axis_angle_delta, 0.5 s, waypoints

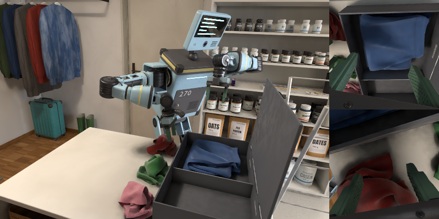R 344 -307 920, 15 12 -98, 61 -79 0, 67. L 420 -87 1124, 15 -20 -97, 89 45 5, 79. Base. Camera 1216 -910 1467, -79 50 -35, 52 85 4

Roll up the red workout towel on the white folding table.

right position: -0.4 1.1 -1.8; rotation: 0.12 -0.47 0.87 2.3; gripper: 6.4
left position: 0.0 0.0 0.0
base: 0.0 0.0 0.0
